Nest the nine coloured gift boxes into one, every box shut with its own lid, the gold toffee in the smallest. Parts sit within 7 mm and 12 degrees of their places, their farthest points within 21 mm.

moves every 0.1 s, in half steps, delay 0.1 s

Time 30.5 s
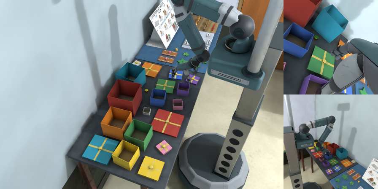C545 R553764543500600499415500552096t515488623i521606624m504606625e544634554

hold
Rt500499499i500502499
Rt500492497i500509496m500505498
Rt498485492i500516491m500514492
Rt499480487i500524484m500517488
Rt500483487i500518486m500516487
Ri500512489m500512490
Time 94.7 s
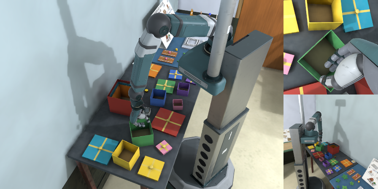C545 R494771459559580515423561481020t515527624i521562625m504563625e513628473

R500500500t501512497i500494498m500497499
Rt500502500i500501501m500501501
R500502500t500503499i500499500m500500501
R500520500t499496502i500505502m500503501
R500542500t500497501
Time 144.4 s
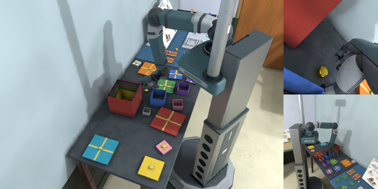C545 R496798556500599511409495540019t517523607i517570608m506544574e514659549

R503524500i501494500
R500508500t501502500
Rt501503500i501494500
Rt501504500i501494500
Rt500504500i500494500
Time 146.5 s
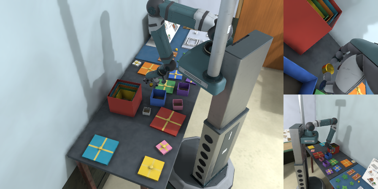C545 R507779544499599510407495536010t518528607i518562608m506544566e512643544

R499502395497470500500
R478510398497468500500
R462530411499470501500
R454552423499474501500
R454562441497480500500
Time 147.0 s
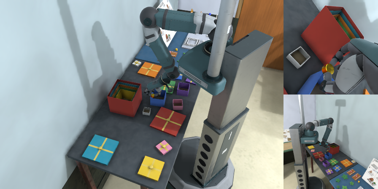C545 R505781519497600508401496511010t518528607i518562608m506544566e504647523

R460560456497486500500
R472546469499490501500
R481532479500494500500
R489516488
hold
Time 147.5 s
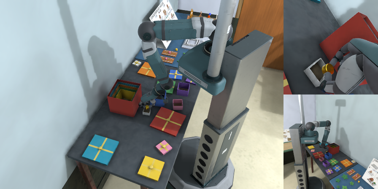C545 R496794509496600507400496499010t518528607i518562608m506544566e502658511

R501500499500500500500
hold
R500500500
hold
R500504500
R500510500
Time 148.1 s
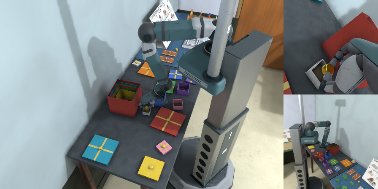C545 R496795508496600507400496499010t518528607i518562608m506544566e502659511

R501516501
R500518500
R500514500
hold
hold
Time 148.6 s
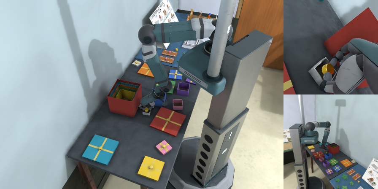C545 R496798508496600507400496499010t518528607i518562608m506544566e502662511

R500500500
hold
Rt500501499i500498499
R500498500t500501500i500499500
Rt500498500i500502500
R500498500t500495502i500504500
Rt500494500i500505499
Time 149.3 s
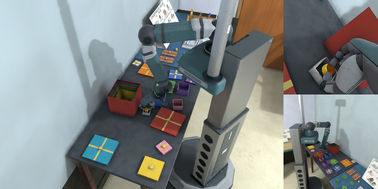C545 R496798508496600507400496499011t518528607i518564609m506544566e502662511

Rt499496500
Rt499500499i499503500m500500503
Rt499500499i499503500m500500505
R501488501t500498499i499505500m500500506
R501470501m500500505
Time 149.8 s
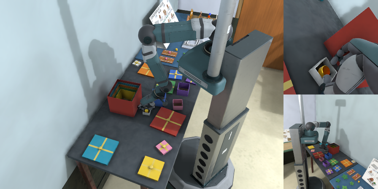C545 R496798508496600507400496499018t517524607i517569608m506544568e502662511

R501446501t500498500
R498426504m500500502
R498408510500502500500
R498396515500504500500
R496396534503508500500
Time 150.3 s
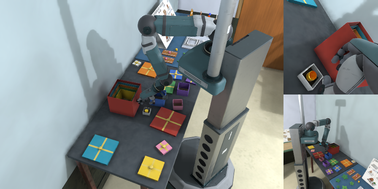C545 R496783509496600507400496499022t517521606i517573608m506544574e502647512

R495408556504512502500
R492430580506516500500
R487454599507520499500
R485480611508520500500
R485500614508520500500
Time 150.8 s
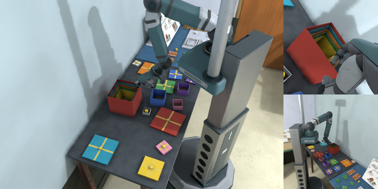C545 R493761528496599512401495513022t517521606i517573608m506544574e512623527

R488516614510518499500
R488526614510516499500
R488532614509516498500
R488534611509514498500
R488534611509512498500
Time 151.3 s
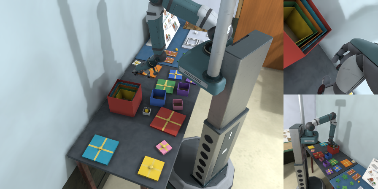C545 R490766554499598519404494526022t517521606i517573608m506544574e516627542

R488534611509512498500
R487534610509510498500
R488534608509508498500
R488534608509508498500
R487532610509506498500
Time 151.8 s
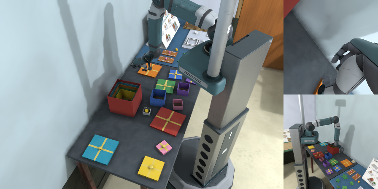C545 R486775583504597525407495535022t517521606i517573608m506544574e521637556

R487532610509506498500
R488534608509506498500
R488534608509504498500
R487534607507502496500
R487532601507502496500
